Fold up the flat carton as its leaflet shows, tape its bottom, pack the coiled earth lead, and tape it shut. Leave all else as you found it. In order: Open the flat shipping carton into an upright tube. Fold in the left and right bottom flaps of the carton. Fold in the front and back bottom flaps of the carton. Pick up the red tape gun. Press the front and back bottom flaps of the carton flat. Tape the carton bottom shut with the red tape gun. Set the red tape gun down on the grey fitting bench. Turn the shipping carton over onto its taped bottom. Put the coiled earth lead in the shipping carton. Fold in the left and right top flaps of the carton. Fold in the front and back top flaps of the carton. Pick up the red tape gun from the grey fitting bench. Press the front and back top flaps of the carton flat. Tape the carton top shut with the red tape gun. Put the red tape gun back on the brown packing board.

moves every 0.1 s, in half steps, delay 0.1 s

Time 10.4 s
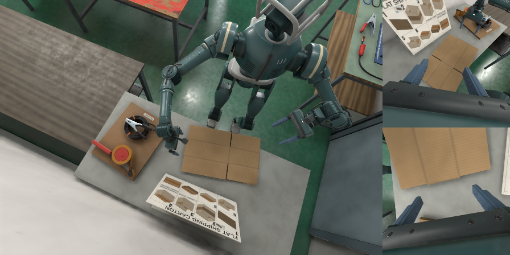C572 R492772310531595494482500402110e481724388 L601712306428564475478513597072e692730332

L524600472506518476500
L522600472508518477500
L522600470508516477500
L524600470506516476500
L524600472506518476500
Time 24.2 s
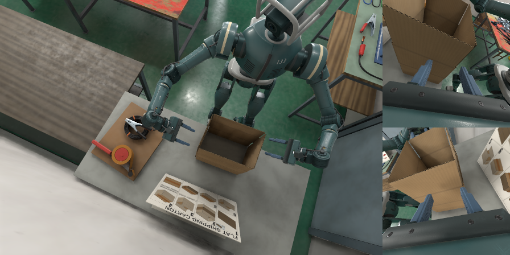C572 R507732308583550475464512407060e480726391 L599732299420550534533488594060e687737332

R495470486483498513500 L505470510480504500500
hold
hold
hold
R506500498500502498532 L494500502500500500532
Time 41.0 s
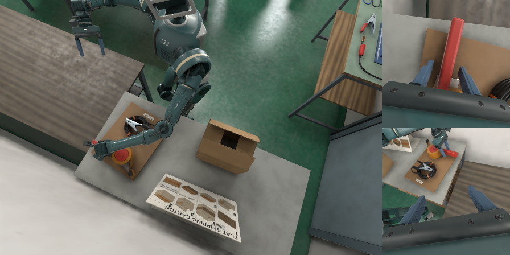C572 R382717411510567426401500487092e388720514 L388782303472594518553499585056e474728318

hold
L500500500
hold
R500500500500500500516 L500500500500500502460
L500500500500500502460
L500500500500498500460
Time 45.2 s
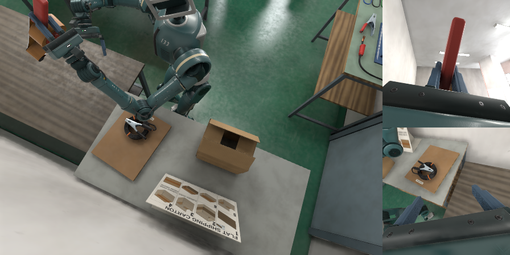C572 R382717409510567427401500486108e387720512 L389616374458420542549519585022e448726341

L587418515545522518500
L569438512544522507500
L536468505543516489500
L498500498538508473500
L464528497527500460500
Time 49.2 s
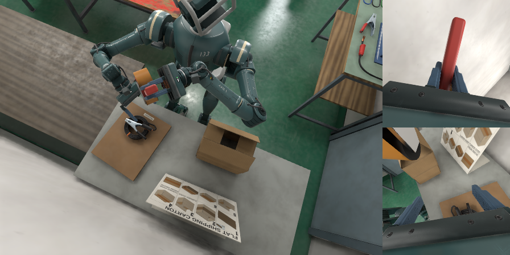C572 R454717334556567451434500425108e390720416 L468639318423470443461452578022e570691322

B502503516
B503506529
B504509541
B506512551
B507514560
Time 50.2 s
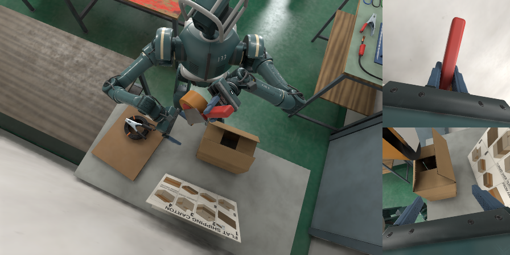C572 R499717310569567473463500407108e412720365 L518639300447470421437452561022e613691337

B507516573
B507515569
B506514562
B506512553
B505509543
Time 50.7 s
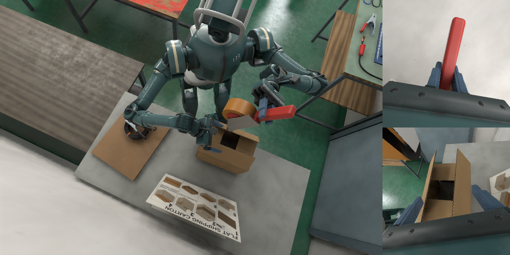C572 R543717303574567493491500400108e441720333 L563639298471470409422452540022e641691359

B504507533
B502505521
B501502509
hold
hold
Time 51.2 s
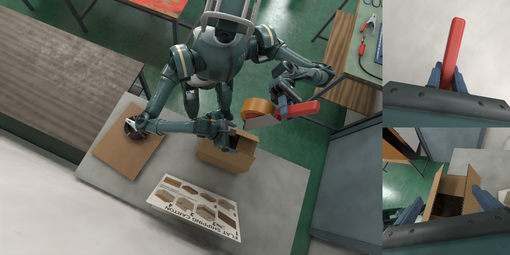C572 R556717303574567500500500400108e455720322 L577639300480470407419451533022e651691370

hold
hold
R502510502500498500500 L495540518500500500500
R502522502500496498500 L487584533498498498500
R502526504500496498500 L487602539498498498500
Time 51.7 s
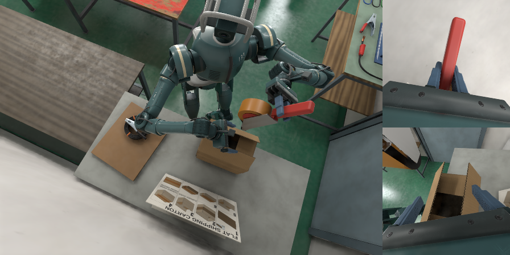C572 R556717303574567500500500400108e454720323 L576642301479471407419452533022e651693370

R502526504500496498500 L487594537498498498500
R502524504500496496500 L475562538498500498500
R502526502500496496500 L461528539498500498500
R500524502500496498500 L455512539500500498500
R500526502500494498500 L451512536498500498500
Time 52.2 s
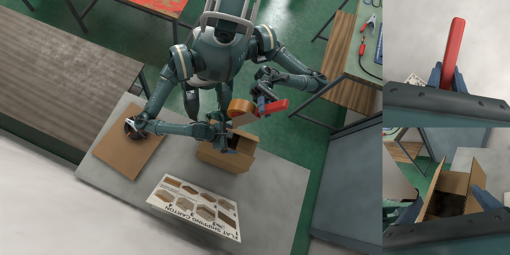C572 R556725304576565504504500400108e452725325 L569663313479469407416456533022e652704369

R502534502500484496500 L433518537498500496500
R502540502501472492500 L411526533
R500540502503464490500 L404536518500502500500
R500540502503462490500 L412540501
R506538500505462492500 L420542494
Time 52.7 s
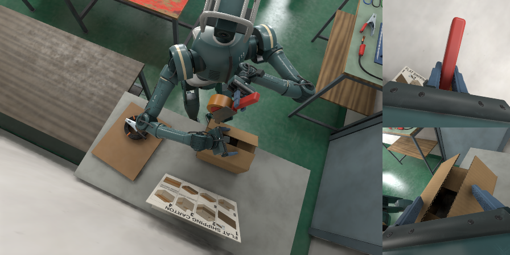C572 R556733305578560518523500403108e453731326 L550669320479468408415459534022e634702356

R510538499505462492500 L422544494
R510536499507462493500 L427558478
R510536499507464493500 L437574461
R506536498504474496500 L457582456e468536495
R502536502502486500500 L477580462e486534501
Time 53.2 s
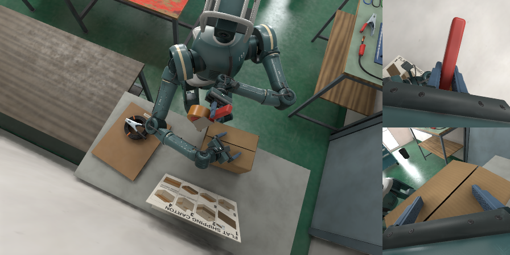C572 R558740304573550546553499416108e463736324 L530684315479468408415459533022e614709349

R500528502500494502500 L500566472e508532505
R500522502 L518552479e524520506
R500522500498498506500 L528530482502500500500e532506507
L525508486500500498500e530498506
L519498489e522500506
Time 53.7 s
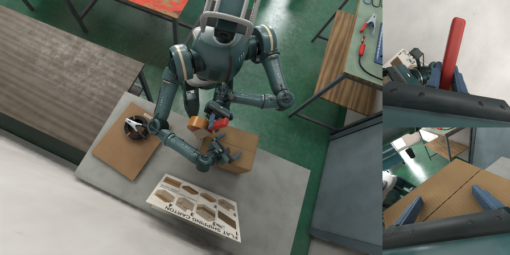C572 R558742304571548552559500419108e466738323 L530700308478468408415460534022e616715350

L513496491
hold
hold
L504498496
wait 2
R500520500 L508496497500494498500
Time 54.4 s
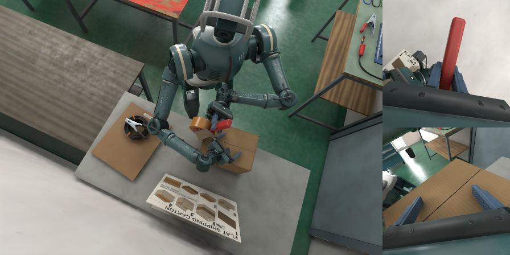C572 R558742304571548552559500419108e466737323 L532699307478469408415459534022e619715351

R500518500 L512490495500490498500
L508476495498490496500
L504462494
L502458494498498496500
L502460494
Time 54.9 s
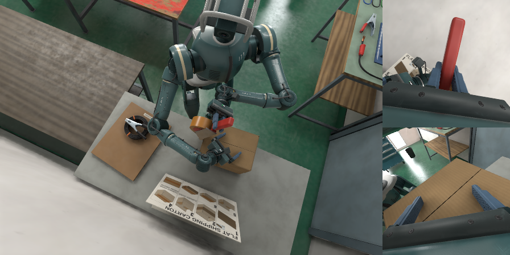C572 R558742304571548552559500419108e466737323 L533695307483469407414459530022e618714350

L511466491
L519474487
L527486488
R502516498 L529500486
R499506492 L529510486502500504500
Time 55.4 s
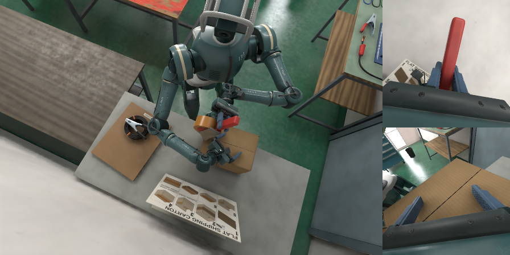C572 R558742304571548552559500419108e466737323 L538687305482469407413461530022e622709351

R494494479 L525512488502500506500
R482488450498496504500 L519512489
R470484423498490502500 L517510491502498498500
R464494417 L519512491
R466510425 L527512488504500500500
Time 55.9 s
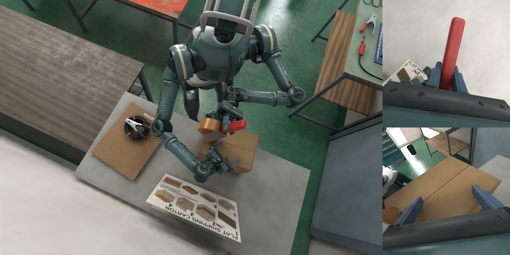C572 R555740294568550554562500421108e471732320 L543688302484468407415457530022e627712353

R476520450 L550516480506500506500e548506522
R492522479 L570518473505500508500e564506533
R500516494 L572518472503498508500
L562518475504498506500
L554518476504500506500
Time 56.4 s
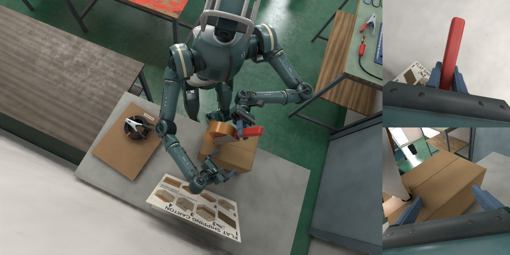C572 R550742284568549555563501422108e476728317 L559690297487470406420447528022e639713360

L554518476504500504500
L558518477504498504500
L560518475504498504500
L560518473504500504500
L562518475504500504500
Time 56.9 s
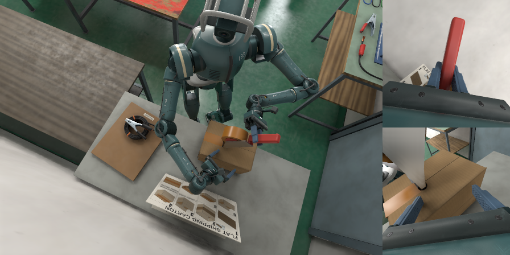C572 R550742284568549555563501422108e476728317 L573693292489472405425439526022e649716368

L560518475504500504500e533504535
L560520475504498506500e532500533
L562520475502498504500
L560518477502500504500
L560520475504500504500
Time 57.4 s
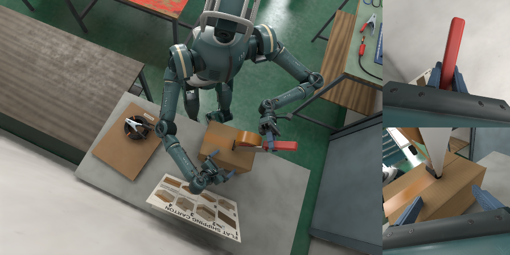C572 R550742284568549555563501422108e476728317 L591696286492474404432431524022e658717377

L562520475504498504500
L562520475504498506500
L564522475504500506500
L579526470503500508500
L593530465505498512500
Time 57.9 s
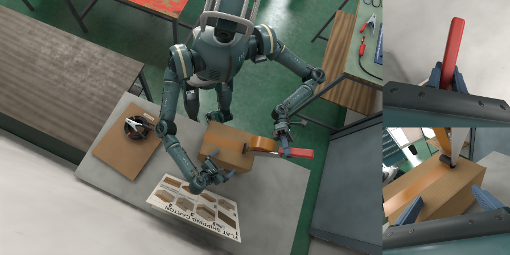C572 R550742284568549555563501422108e476728317 L607700280494478403440423521022e663719385

L589528467505498512500
L572524472503498508500e510504521
L546528482504500504500
L521530492502500502500
R500514500 L500528500
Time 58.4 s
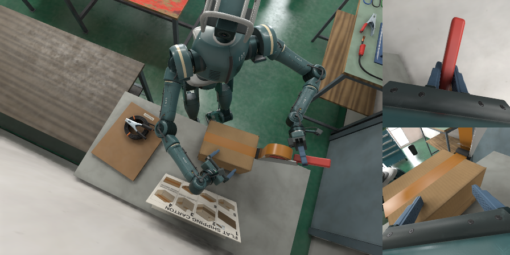C572 R550742283568549555563502422108e476728317 L626707273496481402447417518022e666721391

L488530503
L486530503502500504500
L486528503502500504500
L475506506498502498500
L463482509495502488500
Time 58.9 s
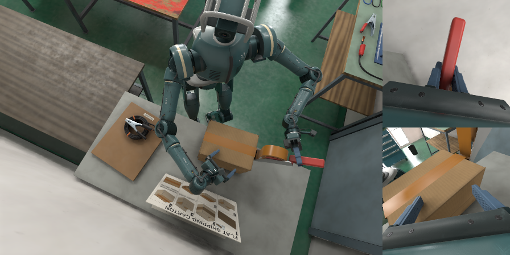C572 R550742284567549555563502422108e476728317 L625714274497481402446418518022e665727392

L451466512492502479500
L447462514490502475500
L447462516490502475500
L453468514492502477500
L467480509497502488500
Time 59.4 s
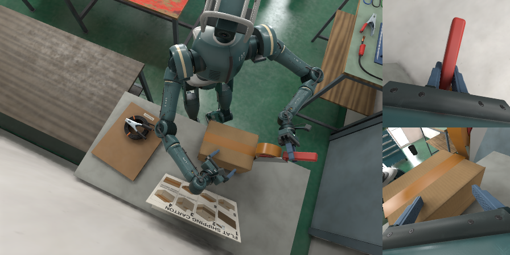C572 R550742283568549555563502422108e476728317 L614707278491473404427436525022e665724390

hold
L492498499502502506500
L494500500
hold
L496498498
L508494495503502508500
R500512500 L525484490503502510500
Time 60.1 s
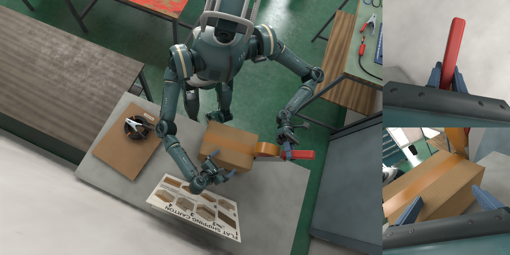C572 R550742284567549555563502422108e476728317 L611705279489472405422443526022e665723389

R500498500 L541460483503500510500e511468507
R500482500 L550440480503500508500
R498458504496504502500 L533428483502504500500
R491444507498510504500 L515430485499510488500
R485450511497518508500 L493456483496516476500
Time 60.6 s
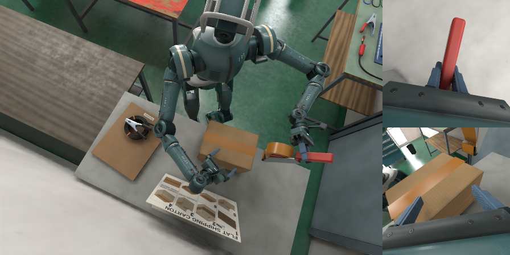C572 R549737284568551553561501421108e475727317 L620691274486474405425440528022e667715390

R481464513497524512500 L479488482495522465500
R479476516497530516500 L475514484497524458500
R476480518497532516500 L479530486502524454500
R474482518499532516500 L485544489504522452500
R473482516499532516500 L493560489508522452500
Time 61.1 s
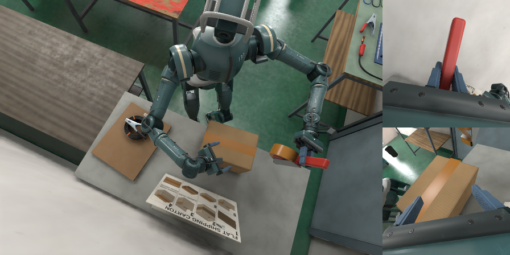C572 R544728287571560536541505409108e461724321 L616691270461481410416468543022e666713388

R475484516497532516500 L502568494512522455500
R472482518497532516500 L510576499516522453500
R472482518499532516500 L516582505518520455500
R472482518499532516500 L523586508522518456500
R472482518499532516500 L535590515526518456500
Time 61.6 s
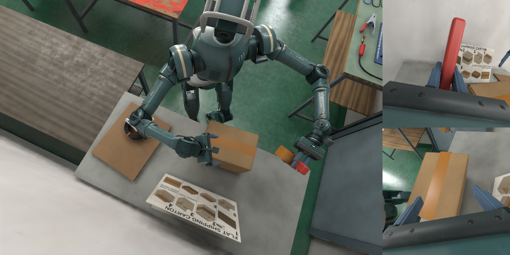C572 R537724292568572512510507401108e448719326 L617710269441513420419500559022e665714386

R471482518497532518500 L545590520528518456500
R469480518497532518500 L552592526531514458500
R471480518499532516500 L556590533535512459500
R473482516499532514500 L559586537537510461500
R473484514497528514500 L563584541539508461500
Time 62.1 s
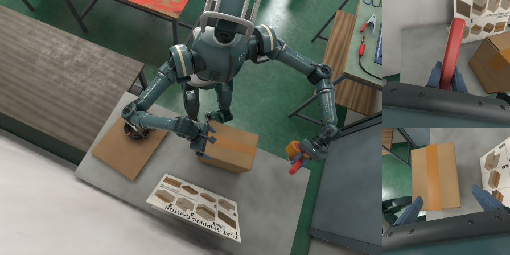C572 R529718296557582491479504402108e441713330 L629736275444556439432512573022e664709384

R479488512499520512500 L567580545541502465500
R487492509499514508500 L572574550543494469500
R494496504 L578566552540486475500
L578556548534482479500
L563540539525484484500
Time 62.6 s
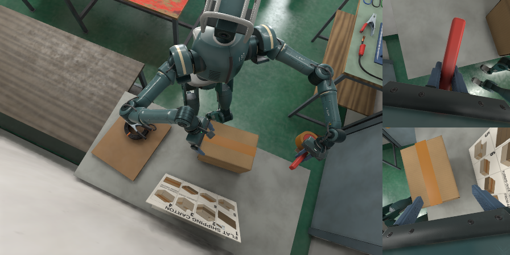C572 R525715299546586481462500407108e440709330 L650759289468589468433502574022e662706381

L542526527517488489500
L521510514508492495500
hold
hold
L500498500502500498500
B500500499
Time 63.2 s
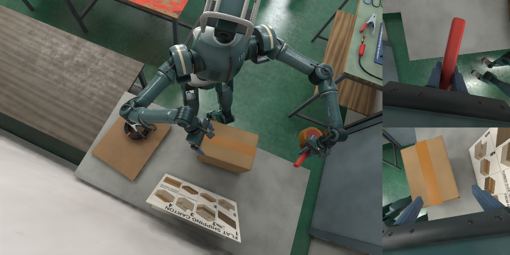C572 R525715299547586481462500407108e440709330 L658764293475593474427500568022e663706382

L500498502504500496500 B500503495
B500508487
R500500502 B501513477
B502519467
B502524459
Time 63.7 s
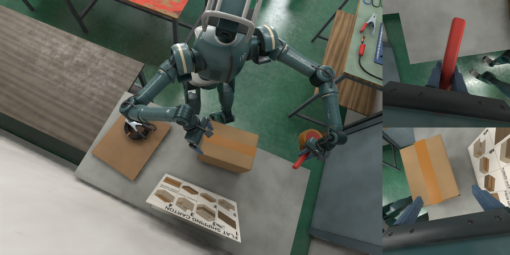C572 R523715300546586480460500408108e439709335 L657764291476594476429500570022e664705378

B503528452
B503531447
B504533443
B504535439
B504535437
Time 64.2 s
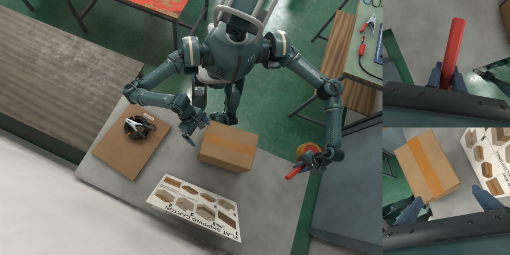C572 R517715308541586471443500418108e441709358 L645764273472594481444500583022e669705358

B504535438
B504534440
B504532444
B503530448
B502526455
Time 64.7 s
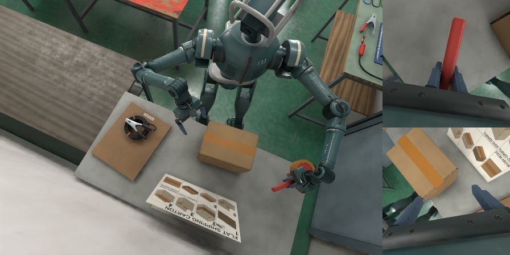C572 R511715318534586463427500432108e448709385 L629764257468594487463500593022e670705332

B502522463
B502517471
B501511479
B500506488
hold
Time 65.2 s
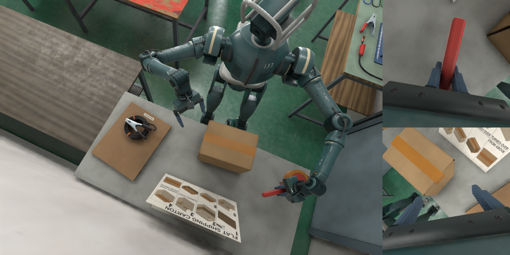C572 R509715325528586458418500443108e455709399 L617764247467594492477500597022e668705318

hold
hold
R500500500
hold
hold
R504508502505498488472 L500514500
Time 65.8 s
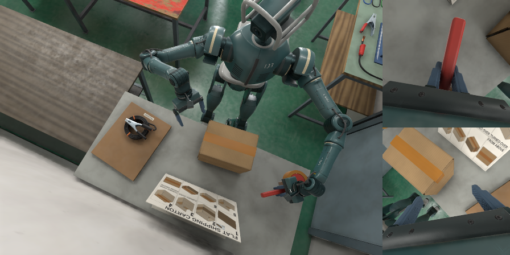C572 R508715326528586458417500444108e455709400 L615764247467594493478500598022e668705317

R508518505510494473500 L500534502
R511528507516490455500 L500558502
R515536511523488440500 L500572502
R517538513525488432500 L500574502
R515536511526486430500 L502562502
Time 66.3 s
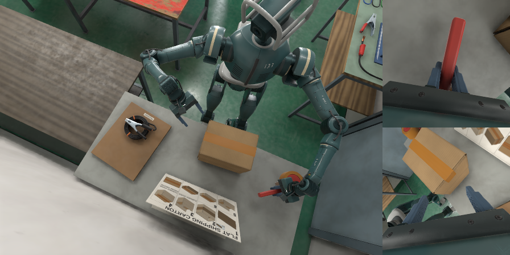C572 R511721328556577471426532441080e455715405 L615776247466594493478500598022e667711317

R513536511526486430500 L502544502
R513534511527488432500 L502532500
R513532511529492434500 L500520500
R515532509535500439500 L500512500
R517532509544514451500 L500504502
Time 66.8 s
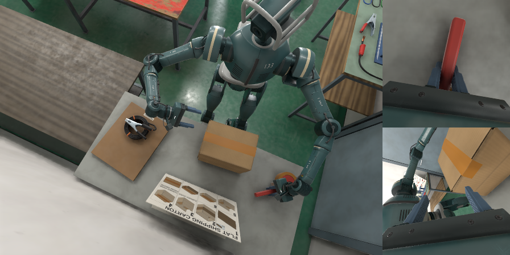C572 R514731331595531493470582451080e457728408 L615788247467594493478500597022e664717317

R519530508553526462500
R518530503559530471500
R514530499562530475500
R509528493566528479500
R503526488570524481500
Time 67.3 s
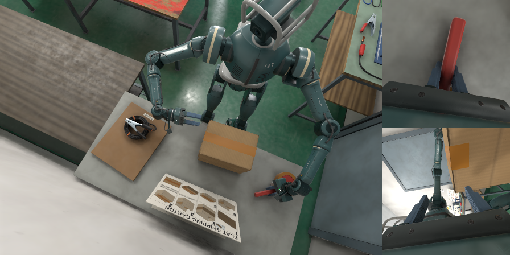C572 R519739332597502478498600501080e457733419 L615789247467594492478500597022e664718317

R499524484572520484500
R499526484571520486500
R499528482571518486500
R498532478572514484500
R494536471572508482500
